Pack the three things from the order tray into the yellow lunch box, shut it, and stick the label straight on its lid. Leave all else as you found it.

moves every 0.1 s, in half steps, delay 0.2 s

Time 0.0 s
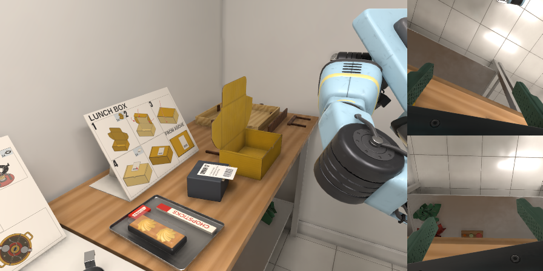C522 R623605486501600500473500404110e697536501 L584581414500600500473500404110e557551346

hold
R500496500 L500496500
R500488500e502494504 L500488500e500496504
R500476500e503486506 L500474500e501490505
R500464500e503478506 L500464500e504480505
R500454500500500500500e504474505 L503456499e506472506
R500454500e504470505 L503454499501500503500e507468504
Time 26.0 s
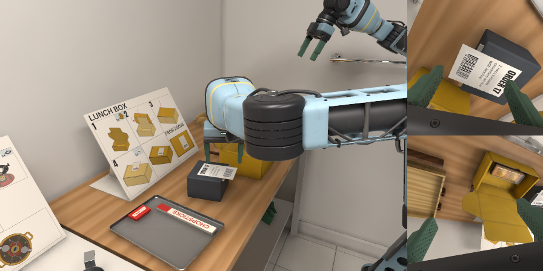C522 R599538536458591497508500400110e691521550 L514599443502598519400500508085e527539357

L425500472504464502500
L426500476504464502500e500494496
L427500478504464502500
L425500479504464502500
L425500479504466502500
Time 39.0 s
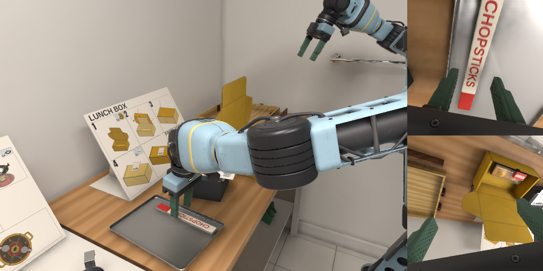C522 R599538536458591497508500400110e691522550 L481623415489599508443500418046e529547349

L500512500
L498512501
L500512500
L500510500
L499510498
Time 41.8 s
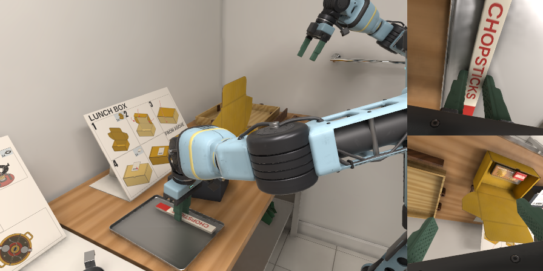C522 R599538536458591497508500400110e691522550 L482627415488599508443500418022e529549349

L501434502
L500460500
L500486500
L500500500
hold
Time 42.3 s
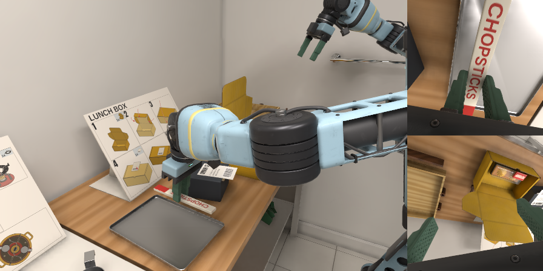C522 R599538536458591497508500400110e691521550 L482612415488599508443500418022e529544346

L502496503500502500500
L515468512500514500500
L526440522500528500500e498472494
L530440524500534500500e498472497
L532462524499534498500e498484501
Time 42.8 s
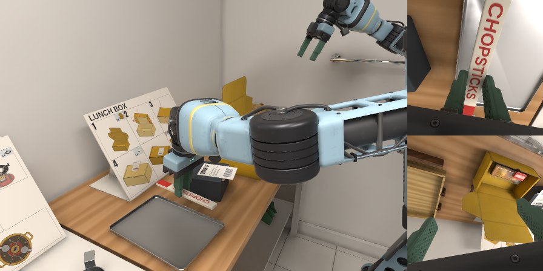C522 R599538536458591497508500400110e691522550 L484607417489599509437500423022e529543346

L533482526501534497500e499494506
L533496526502534499500e500498507
L533500526500534500500
L535502525500534500500
L535502525500534500500
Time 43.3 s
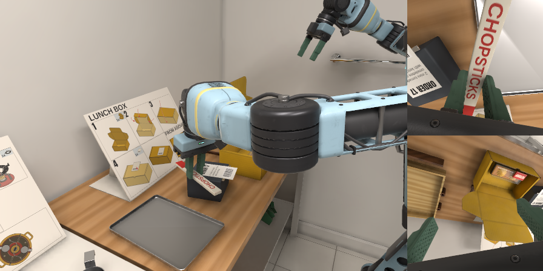C522 R599538536458591497508500400110e691521550 L493599424492599512415500447022e529538346

L533500526502536499500
L532498524501536497500
L532500524499534498500
L533500526500534500500
L533500526500534500500
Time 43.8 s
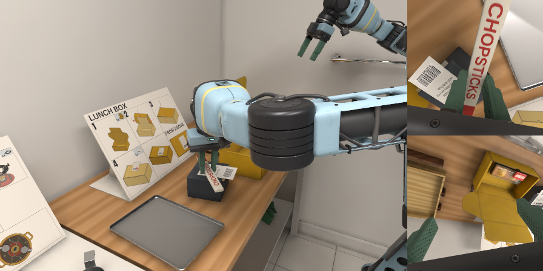C522 R599538536458591497508500400110e691521550 L502599430497599514402501478022e528539349

L534498528500534500500
L536498534500534500500e495496525
L537498543500532500500e494496535
L539498553500528500500e496500545
L541494564500522500500e498500556
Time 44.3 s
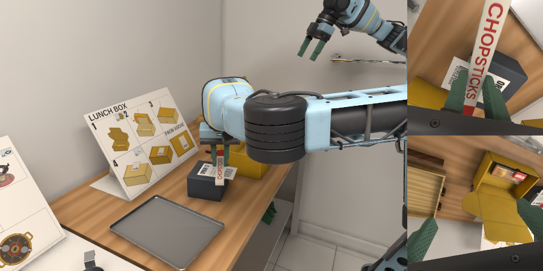C522 R599539536458591497508500400110e691521550 L511599439501599514401500510022e527539355

L544496572500516500500e502500565
L547498581500514500500e504500576
L548494590502514499500e509498584
L549494592502514499500
L548490593501514502500
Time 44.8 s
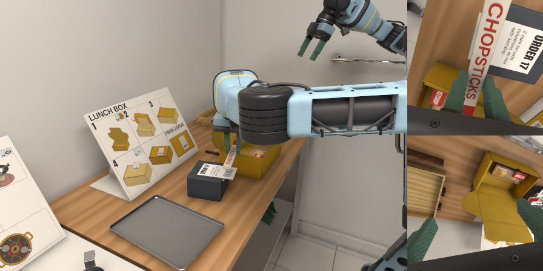C522 R599538536458591497508500400110e691521550 L523598458504599513404500529022e527539372

L548494593501512502500
L548494593500512500500
L548494593500514500500
L549494592501514502500e548492593
L546498587501514502500e552494585
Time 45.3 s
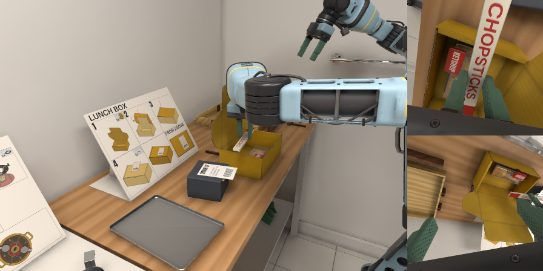C522 R599538536458591497508500400110e691522550 L537596484506599512409501540022e533540397

L540506577503512501500e554502577
L526536548e540518548
L509560518e520530520
L501576502500500500500e512540507
L500576500e510540505
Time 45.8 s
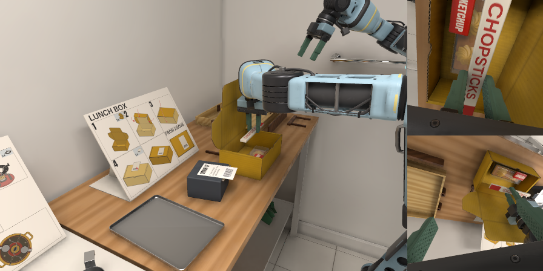C522 R599538536458591497508500400110e691521550 L547600503507599512413500549022e546540418

L500562500
L499548498
L500528500
L500518500500500500513
hold
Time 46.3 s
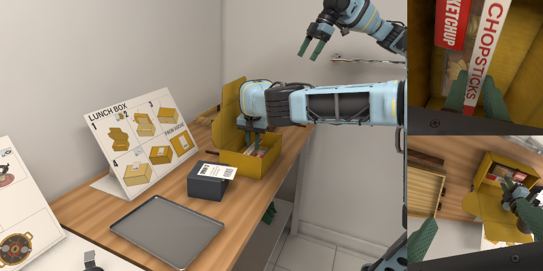C522 R599538536458591497508500400110e691522550 L547617503507599512413500549022e549550420

hold
hold
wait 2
R476530511498492508488 L500460496
R451562520495484515476 L496422491502500499503
R442576525495480518500 L487418473509494496500
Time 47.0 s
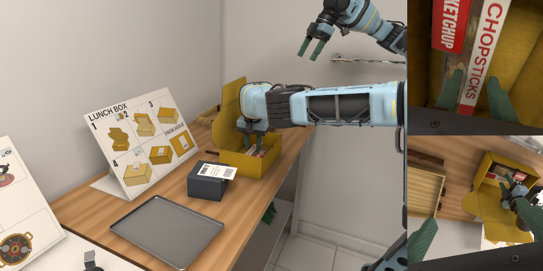C522 R599538536458591497508500400110e691522550 L547619503507599512413500549035e550551420

R440574524494480520483 L482434450516488492504e431474411
R440572522494480520500 L476444432521486489500e429482389
R442572521496480519488 L474446429523484488504
R443574522496480519500 L472448427525484487500
R444572524494480520488 L471450428526484488500
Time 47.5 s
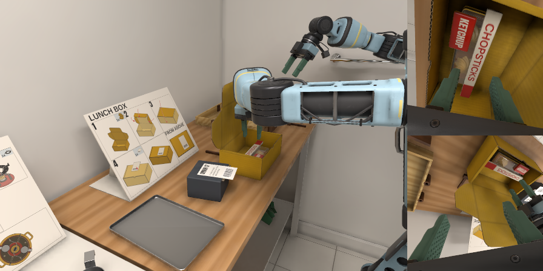C522 R584557541446582483525497403075e689531551 L543600493510597524410499543042e536543402

R444570524494482520500e466538498 L462456429525482491500
R443566522496482519500 L451462431525482491500
R444554520496486517500 L443468437526480493500
R443548518497490514500 L435474439529476493503e502506392
R444538517499492510500 L432478446530476495500e510504401
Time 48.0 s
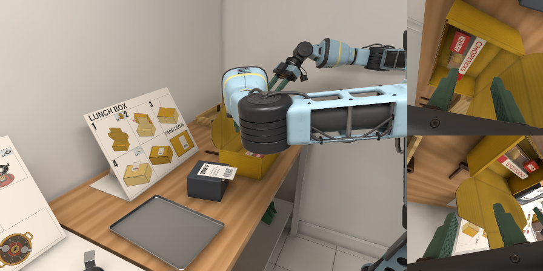C522 R569576547437571468543498410050e679543550 L533587473512587548404499527046e527544370

R450530515500492507497 L432486453528478496500
R469516508 L437496476522482498500
L442512499518484498500
R499500503 L449518523515488497500
L457524533512492497500
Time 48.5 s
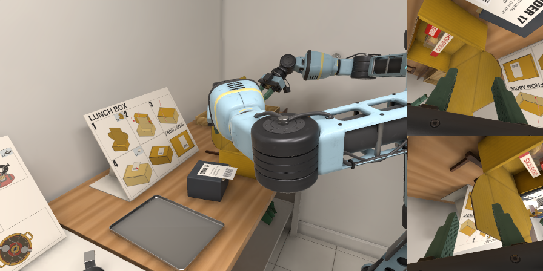C522 R556586551434565461551500414047e665550547 L515582460504571570400499506049e530546346

L476518525508494497500
hold
hold
hold
R485518488 L501510521
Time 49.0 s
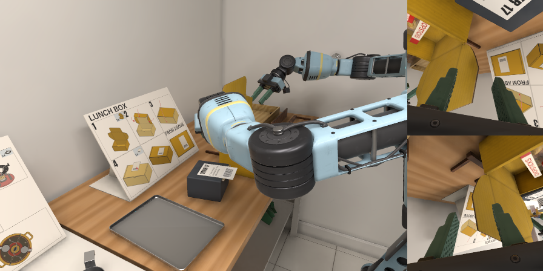C522 R556586551434565462550500414047e665550547 L506586466500564577400501499049e530551350

R470536476 L501520542
R468540476 L500528545
R470528483500500500497 L498524534500500500495
R481516489 L501518521
R491510489500502500483 L503510512501498502484
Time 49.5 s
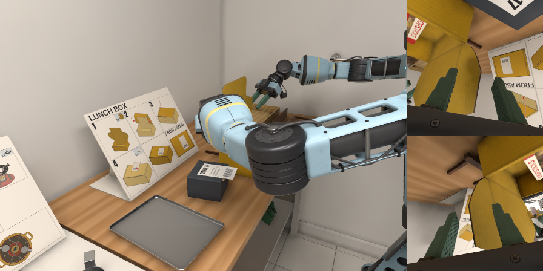C522 R551591548434565462550500414047e661553545 L506590472500564576400501499049e529553356

R503506486500508500500 L512504504501492502500e496492498
R513504482500516500482 L525502498500486500482
R518500476500522500500e546486516 L532500498500478500500
R516498469500526500492 L540500503500474500492
R512500466500528500494 L538500507500472500494
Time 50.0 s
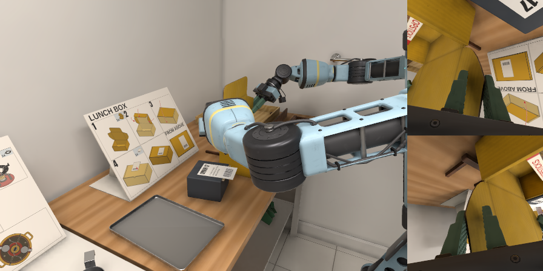C522 R549594544432565465547500411021e662554546 L508593475496564577400500495022e529553357

R509500470500532500500 L529500505500468500500
R507500474500534500495 L524500508500466500495
R504500476500536500500 L521498510500464500500
R500500481500536500500 L518498510500464500500
R498502482500534500500 L516500511500464500500
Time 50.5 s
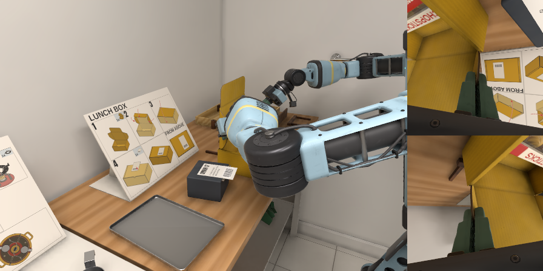C522 R554594536425565486518500402002e671549549 L517593476474564572406500466003e530557359

R496502483500534500500 L515500512500464500500
R496502483500534500500 L515500512500466500500e508514550
R495502484500534500500 L512498511500466500500
R495502484500536500500 L512498511500466500500
R496502486501536502500 L510500512501466502500
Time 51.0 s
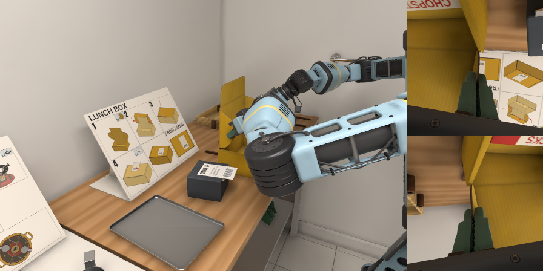C522 R554594532424565510487500401002e669553547 L521592478452564560422500437002e532563370

R496504486503534505500e460520483 L512500511502466503500
R499506487505534508500 L514504510505466508500
R503510486509532513500 L516506506509470513500
R509518487513522520500 L517512501513480520500e518522524
R512520490518512529500 L517514496517488527500e514522507
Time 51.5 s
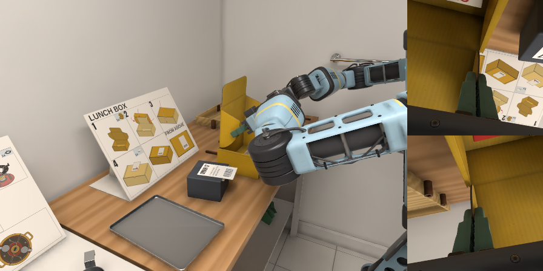C522 R553594527430561538451499413002e659559543 L524593481431561540450501413002e537568386

R516522492521506532500 L516518492518494531500e513526499
R516522495521504529500 L515518490518498531500e513526494
R515526497521500529500 L513520491516502532500e511524491
R513526499523498528500 L511520491514504534500e511522491
R514526500522494524500 L508520490511508531500e506516487
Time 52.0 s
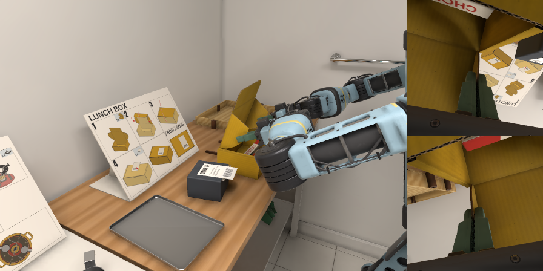C522 R555598524422535552443495418002e661571539 L529597480415535539459505409002e542575388

R514522503524490518500 L505518490506512527500
R509514506517490508500 L503510493502510518500
R505508504509494499500 L501504497497506507500
hold
hold
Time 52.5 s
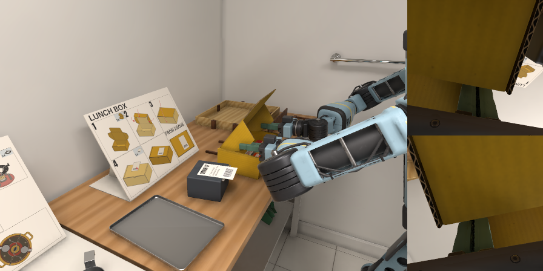C522 R558603524413509549451498413002e668577537 L530602478413509549451501413002e543579384

hold
R501502502502502499524
L502498499
hold
hold
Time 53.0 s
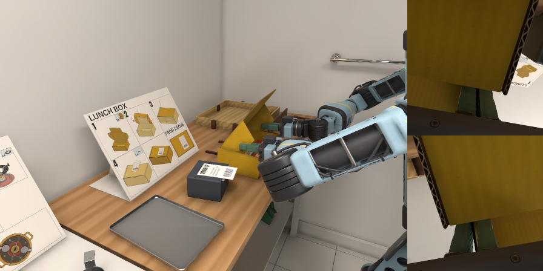C522 R559603524413509548452499412008e669577537 L530602478414509550450500413002e542578384

hold
hold
R509500496
R526498485
R543496475
R552496469e528500503
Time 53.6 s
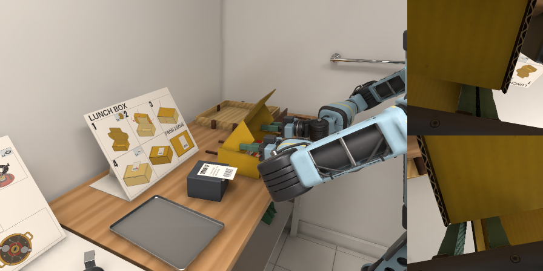C522 R559603524413509549451500413026e669577537 L531602478414509550450500413002e542578384

R547488477503494493500e530482514
R532472491507486481500e533458526
R523460499509480473500e534440535
R522456500508478471500e534432535
R520458501508478471500e533430529
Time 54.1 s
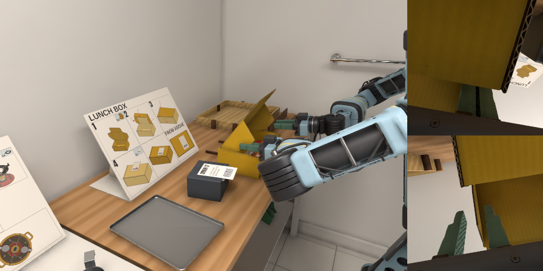C522 R572599518411515543457507410026e678573540 L531602477414509550450500413002e542578384

R517454501509478473500e530428524
R513452501508478471504
R508452502509478470500
R504446502509478470504
R501446502508480471500
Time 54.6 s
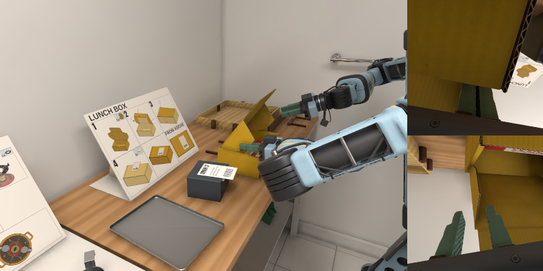C522 R576586518411537527481524405030e686554548 L531602478414509550450500413002e542578384

R498444501508478471504
R498444501507478470500
R497442502507478470504
R496444500508478471500e483434499
R492450498509478470504
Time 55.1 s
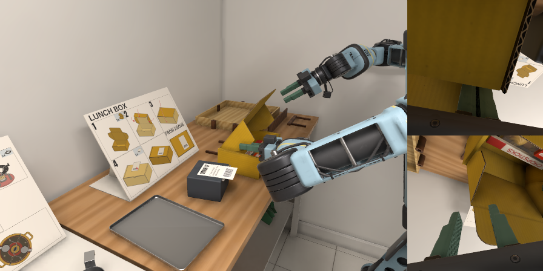C522 R576573519418556514506533406038e687536551 L531602478414509550450500413002e542578384

R485456495509478470500
R475466490507478470506
R465472487507478470500
R458482482509478470506
R450488477509478470500
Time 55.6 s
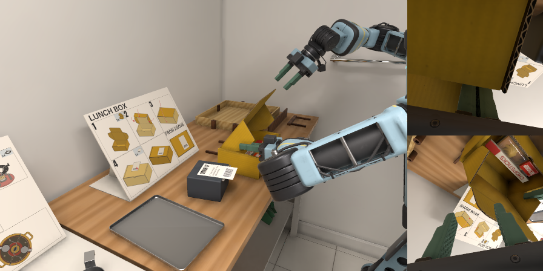C522 R572559518437577504538535414052e678521550 L531602478414509550450500413002e542578384

R444490476508478471505
R445492478509478473500
R445496478509478473505
R446500475510478472500e405478449
R448510471510478472500e407484443
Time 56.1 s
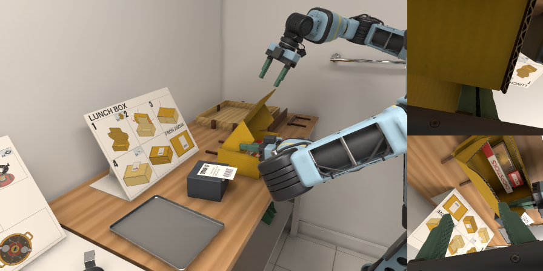C522 R558556512459591500564528428068e654513543 L531602478414509550450500413002e542578384

R451520472509478473500e409496440
R451530472508478471500e409508432
R452532469510480472500e412512421
R465528475508484478500e432512434
R484512489503492491500
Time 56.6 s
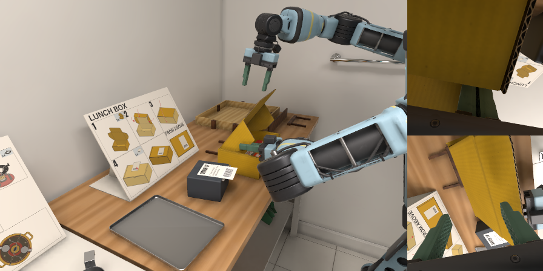C522 R545560505483599501582515444068e628511527 L531602477414509550450500413002e542578384

L501500502501500502500
hold
R500500500 L500500500
R501504497
R513516491
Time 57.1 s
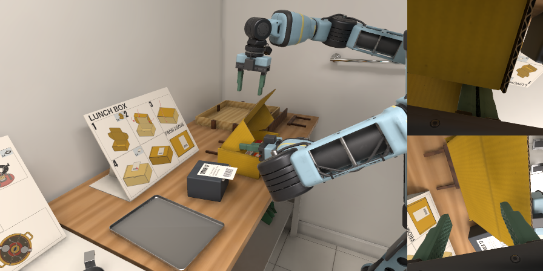C522 R541564502493600504587508451068e619512518 L531602478414509550450500413002e542578384

R528530484500498500500
R532536484
R528536484
R521544489
R515550493
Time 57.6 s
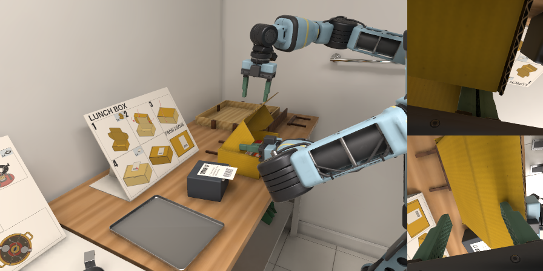C522 R546570499492600504587509451068e622514522 L531602477414508550450500413002e542578384

R506550498
R498548501500500500497
R493546504e493516497
R490542506503500501493
R488534508
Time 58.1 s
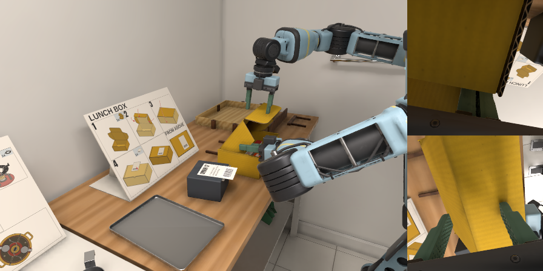C522 R548581498493600503587508451065e624519525 L530602477414510550450499413002e542578384

R488528508501500502491
R492524505
R493518504
R497516502500500500497
hold
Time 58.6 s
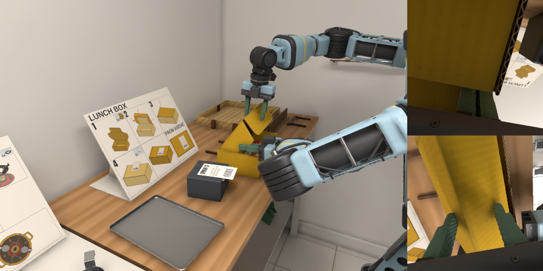C522 R546587499492600504587509452051e622522524 L530602477413510549451499413002e542578384

hold
hold
R498510501499500498494 L504494502503502501510
R494510506499496498500 L502494503503502501507
R491510508499492498497 L501496502503502501521
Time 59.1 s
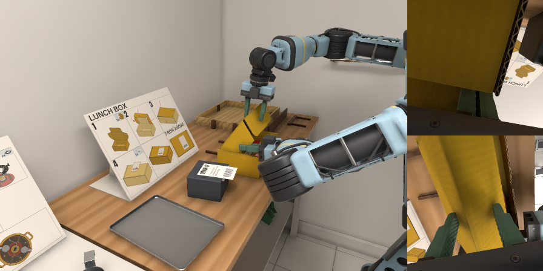C522 R545588499492600505587509452048e622523524 L530602477413510549451499413002e543578384

R491508508500494500500
hold
R498504504500500500497
L502502499
L517498489
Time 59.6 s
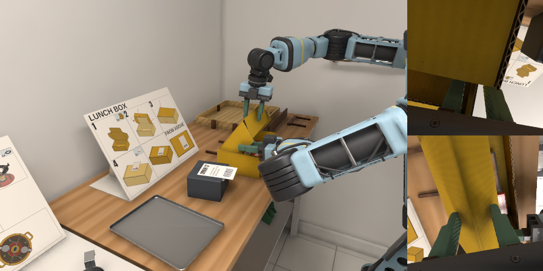C522 R544589500492600504589509456041e621524523 L531602478414509550450500413026e542578384

L538496478
L541496476e504506495
L523500488
L505500497
L500502500
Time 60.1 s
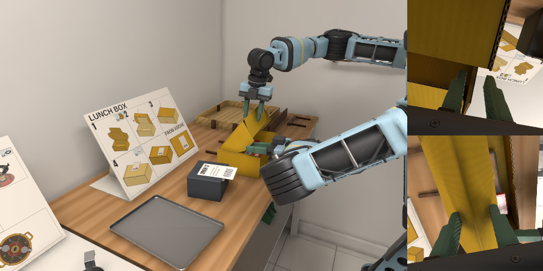C522 R544589500492600504589509456039e621524523 L538601473414509550450500413026e543580383

hold
R500500500
L500500500
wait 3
R503504501502500503500 L522496483492500503500
R504508500503500505500 L548492467484502505500
R504510500503500505500 L560492459483502506500
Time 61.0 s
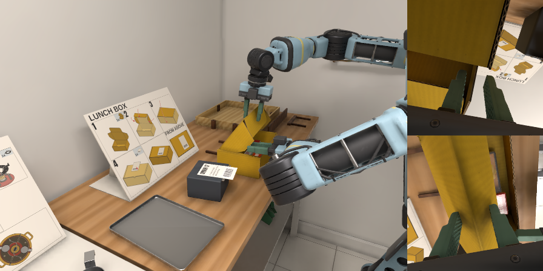C522 R544589500492600504589509456039e621524523 L538601473414509550450500413026e543580383

R506512501504500507500 L557492459481502507500e514524489
R509518499507500515500 L552492459475502509500e521534482
R513526499511500521500 L545492459467502512500e525538477
R515532497515500526500 L531494463465502513500e524534475
R517536496516500528500 L514498467465500513500e520528473
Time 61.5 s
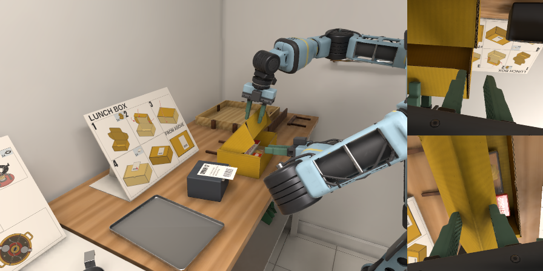C522 R545591500484598508588518456039e624524526 L552599463414513549449482416026e546585380

R517536496517500530500 L499502472465502513500e517522468
R512538497517500530500 L489502479465502513500e513520465
R511538498516500528500 L484504479465502513500e514518467
R509536496512500523505 L483504478464502511500e514518467
R508522497501500502500 L482502479466502510500e516516466
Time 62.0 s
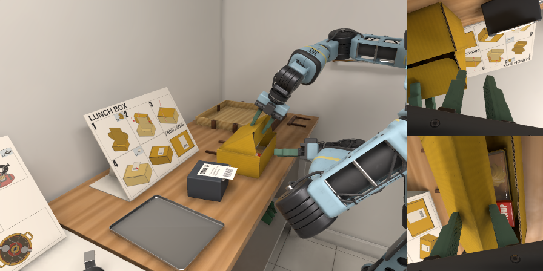C522 R550598498458588521579547461039e630525532 L555598454413519546452449429026e551592371

R508510497489500479516 L482504479467502512500e518516469
R509502496485502469500 L483502480465502513500e519514471
R515506493483500466518 L484506479465502513500e520516473
R520506490483500466500 L483502478465502513500e519516471
R520508487482500469510 L482504479465502513500e520516473
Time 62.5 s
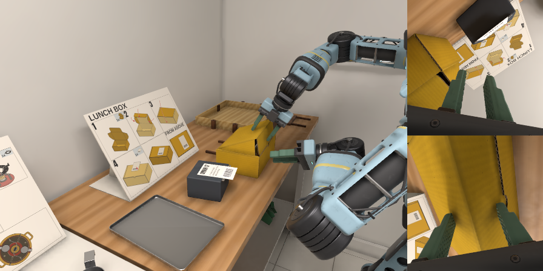C522 R553603496461590519580544460058e630526532 L551599448412524540457424451026e556596363

R520516487488500477500 L476504482467502512500e520512475
R515526490494500487500 L470508486466502510503e516510478
R513532494496500493500 L459510491464502511500e499498487
R508534495498500497500 L452512495465502513500
R503522498 L445514500465502513500
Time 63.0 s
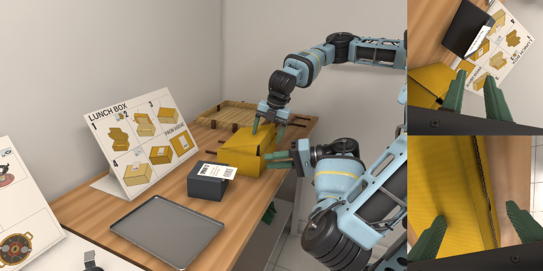C522 R557606494483598509588519456083e628528530 L544601443410526533466408479029e561600356

L446514501469502511500
L465508501481502507500
hold
L500500500
hold
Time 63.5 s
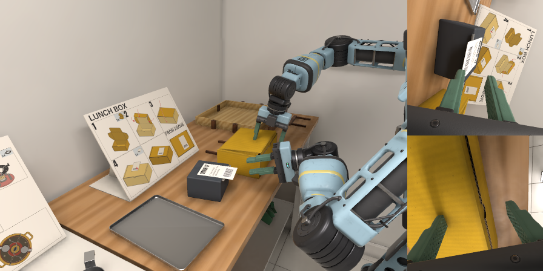C522 R558610494484598508588518456082e627530530 L532604442407526528475403506029e556596355

R500502500
R500506500
R500510500
R500512500
R500512500
R500510500
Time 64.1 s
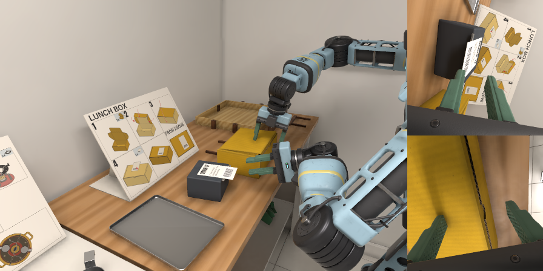C522 R558611494484598508588518456082e627531530 L532604442407526528475403507029e556596355

R500510500
R500512500
R498512501
R500500500
hold
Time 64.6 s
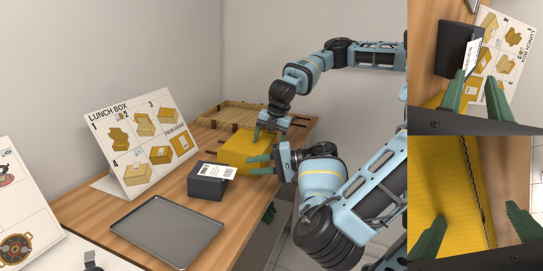C522 R558614493484598508588518456082e627532530 L532604442407526528475403507029e556596355

hold
hold
hold
hold
R498482501
R500460500
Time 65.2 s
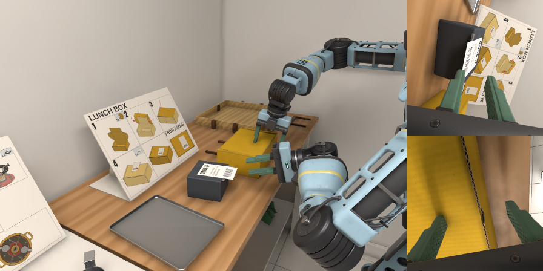C522 R558614493484598508588518456082e627532530 L532604442407526528475403507029e556596355

R500438500
R502432499
R500454500
R500486500
hold
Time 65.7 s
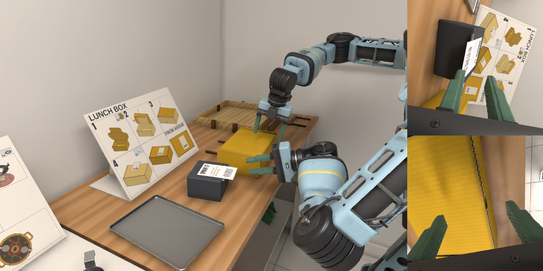C522 R558604493484598508588518456082e629526531 L532604443407526528475403507029e556596355

hold
L486514504
L472530508
L468530509500502500500
L468520509
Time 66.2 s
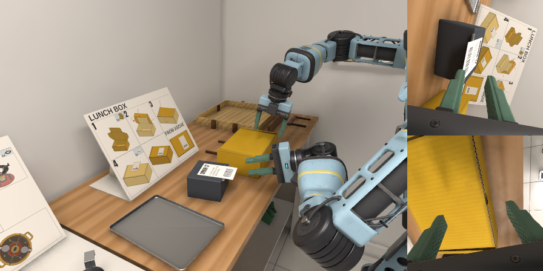C522 R558600494484598508588518456082e629525531 L530605443407526528475403507029e556596355

L468512509
L470508509
L482504505
hold
L500500500
